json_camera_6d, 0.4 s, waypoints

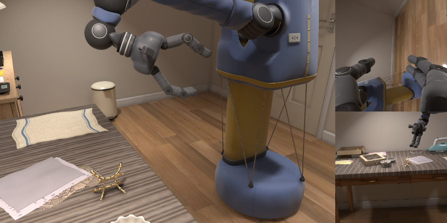R 75 -106 747, 93 33 18, -36 91 18, 85, tips 0 -54 177, 15 53 178, -15 53 178. Camera 458, -1 -93 -38
{"arm": {"position": [0.075, -0.106, 0.747], "rotation": [0.102, 0.233, -0.967, -0.364, 0.913, 0.181], "gripper": 0.085, "thumb": [0.000, -0.054, 0.177], "index": [0.015, 0.053, 0.178], "middle": [-0.015, 0.053, 0.178]}}

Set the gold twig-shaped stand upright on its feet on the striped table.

{"arm": {"position": [-0.021, -0.022, 0.707], "rotation": [0.297, 0.298, -0.907, -0.669, 0.743, 0.025], "gripper": 0.085, "thumb": [0.000, -0.055, 0.177], "index": [0.015, 0.053, 0.178], "middle": [-0.015, 0.053, 0.178]}}
